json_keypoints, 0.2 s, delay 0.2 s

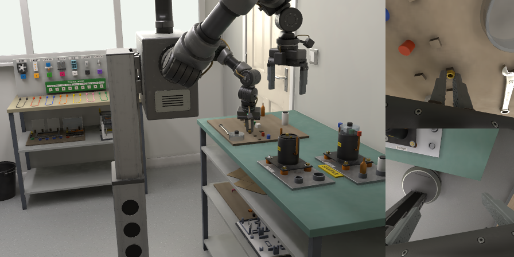R 389 -301 392, 0 0 -100, 50 -87 0, 110. L 510 464 34, 15 31 -94, -90 44 0, 13. Base. Camera -136 -1605 666, 16 95 -28, 98 -18 -3
{"right": {"points": [389.0, -301.1, 512.2, 356.9, -244.9, 392.1, 421.5, -357.6, 392.3]}, "left": {"points": [492.5, 427.5, 147.0, 495.7, 471.5, 34.3, 525.1, 457.0, 34.2]}, "base": [0.0, 0.0, 0.000]}

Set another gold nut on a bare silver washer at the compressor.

{"right": {"points": [389.1, -301.2, 512.1, 357.0, -245.0, 392.0, 421.7, -357.7, 392.2]}, "left": {"points": [488.4, 412.5, 171.1, 494.9, 455.5, 58.3, 520.6, 441.5, 58.2]}, "base": [-0.1, 0.0, 0.000]}
